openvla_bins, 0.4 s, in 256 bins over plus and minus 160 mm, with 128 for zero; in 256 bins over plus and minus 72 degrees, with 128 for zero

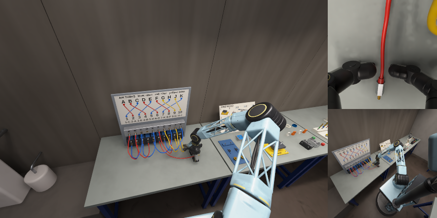R 251 421 1133, 0 81 59, -25 -57 78, 18, tips 0 -22 158, 30 124 157, 0 20 160, -30 125 157. Base. Head -9 36. Camera 1004, 0 -81 -58

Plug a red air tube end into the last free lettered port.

128 128 128 128 128 128 0 128 141 121 128 120 134 128 108 115 128 119 135 128 128 128 128 128
